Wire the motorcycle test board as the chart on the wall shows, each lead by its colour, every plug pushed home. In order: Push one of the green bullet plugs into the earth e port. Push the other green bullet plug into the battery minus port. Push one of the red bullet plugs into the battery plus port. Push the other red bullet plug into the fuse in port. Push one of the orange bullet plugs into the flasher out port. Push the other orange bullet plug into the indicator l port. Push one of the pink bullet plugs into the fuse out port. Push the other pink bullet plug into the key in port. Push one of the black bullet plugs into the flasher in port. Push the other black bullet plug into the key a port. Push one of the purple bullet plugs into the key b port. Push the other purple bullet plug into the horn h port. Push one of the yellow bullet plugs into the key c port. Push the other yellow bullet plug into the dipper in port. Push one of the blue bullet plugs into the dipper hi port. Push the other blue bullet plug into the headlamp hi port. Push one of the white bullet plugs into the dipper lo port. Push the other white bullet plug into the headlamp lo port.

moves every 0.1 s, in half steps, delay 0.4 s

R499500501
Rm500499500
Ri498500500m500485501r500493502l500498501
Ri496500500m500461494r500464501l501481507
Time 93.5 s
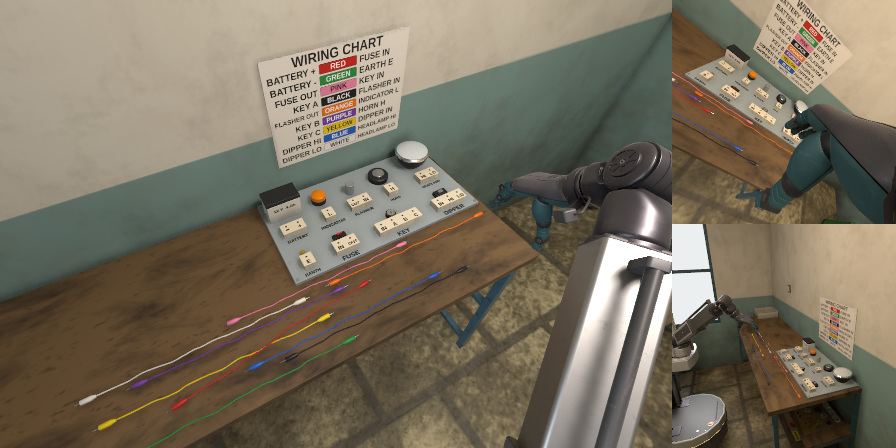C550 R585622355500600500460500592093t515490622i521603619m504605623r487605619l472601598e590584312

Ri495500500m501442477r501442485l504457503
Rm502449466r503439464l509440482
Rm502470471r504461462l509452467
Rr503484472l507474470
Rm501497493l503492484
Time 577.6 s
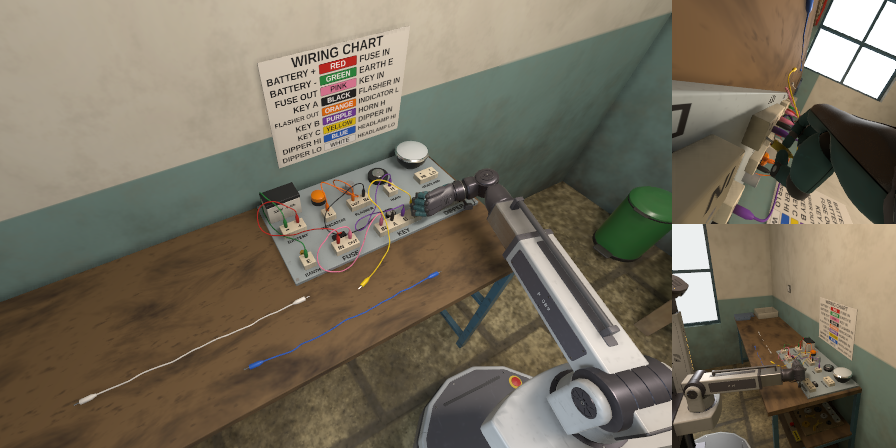C550 R555692436419532550448500415000t519537604i519557603m507534578r492530570l483531562e614674411

hold
hold
hold
hold
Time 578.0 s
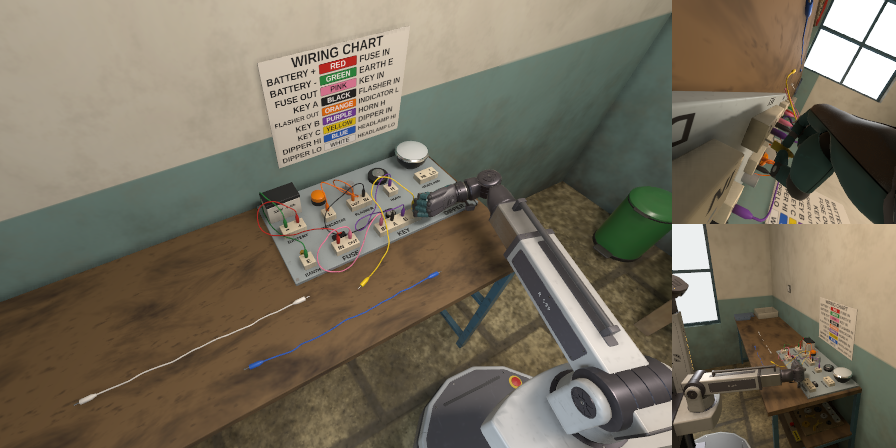C550 R556692435419532550448501415000t519537604i519557603m507534578r492530570l483531562e615674410

hold
R499502501
hold
hold
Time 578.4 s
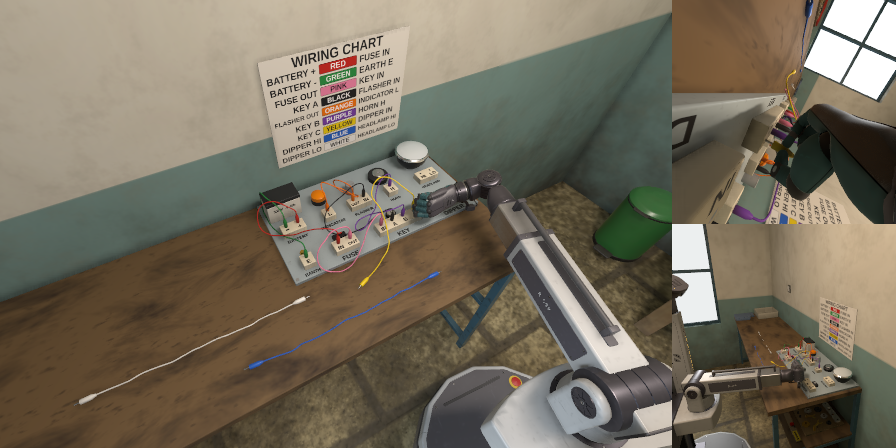C550 R556692435420532550448501415000t519537604i519557603m507534578r492530570l483531562e615674410

hold
Rt500503498m500500499
R500500500501500501500t500505497i501494497r500500498l501500500
R501500499506500500500t501509495i502491495m500499497r500500497l501500499
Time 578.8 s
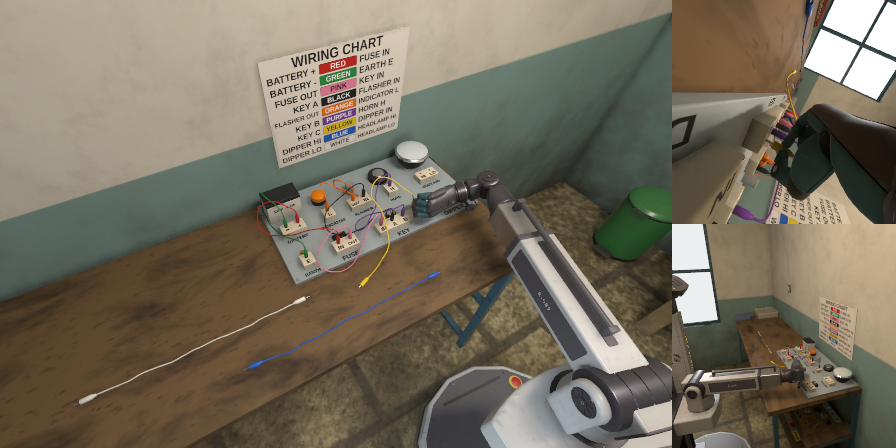C550 R556692435419532550448501415000t519537604i519557603m507534578r492530570l483531562e615674410

R501500499506500500500t500507496i501493496m500499496r500499496l501500497
Rt500506497i500496498m500499496r500499496
R500500500t500506496m500499496r500500496l500500497
Ri501496498m500500497r500500496
R501502501m500500497
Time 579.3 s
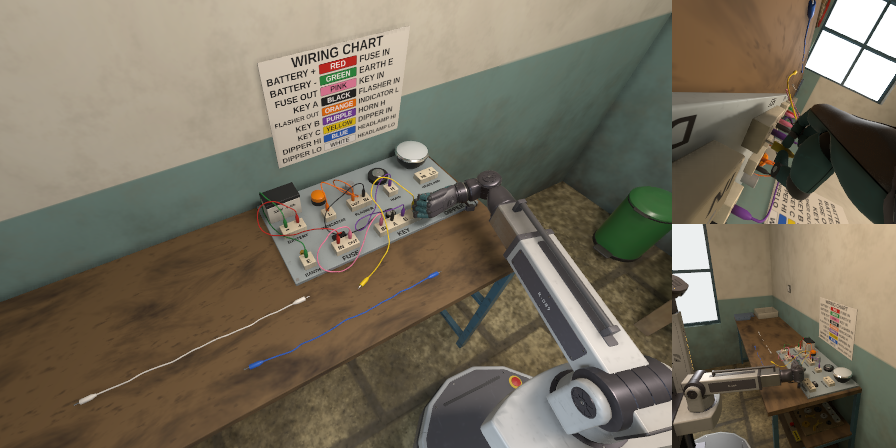C550 R556692434419531550448503415000t519537604i520556603m507533576r492529569l483531561e615674410

hold
R500502503
R499502501
Rt501506496i501495497r500500498
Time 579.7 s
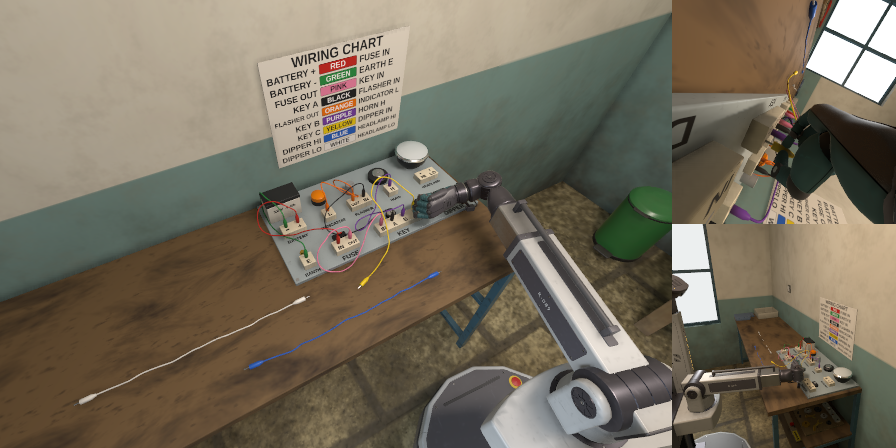C550 R556692434419531551448503415000t518537604i519556603m507532571r492529565l483531557e615674409

R500504500t501508495i501494496
R500504500t501509494i501493495
R501504501t502510494i502492495
Rt502511492i502491494
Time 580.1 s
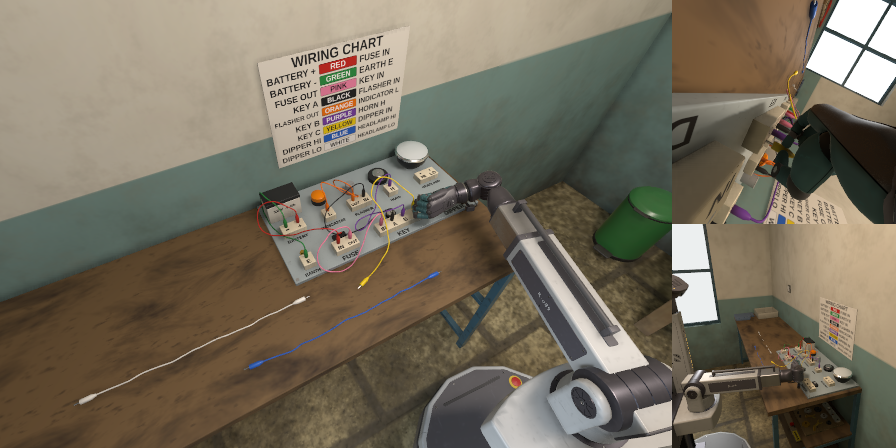C550 R556692434419531551448503415000t518537604i520556603m507532570r492529565l483531557e615674409

R500504503t502512492i501490494
Ri499489492
R500504503t503512492
R500504503
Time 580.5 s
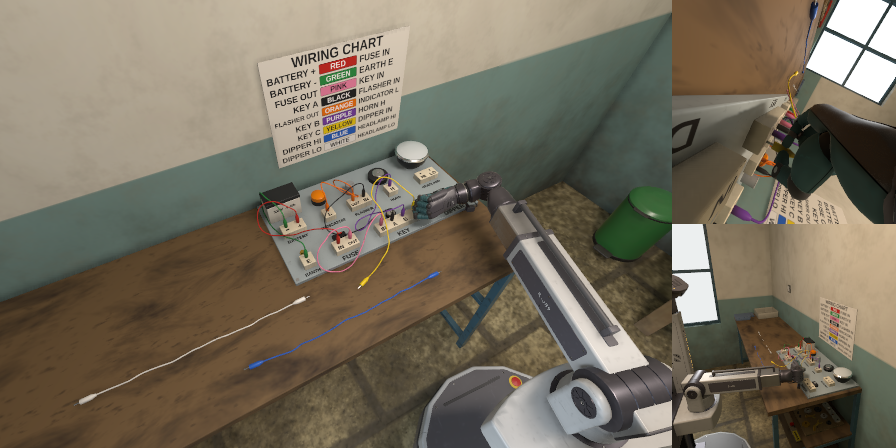C550 R556692434419531551448503415000t518537604i521556603m507532570r492529564l483531557e615674409

Rt503508495i500492495l501500500
R501502501t502505497i500495497
Rt502507496
Rt501506496
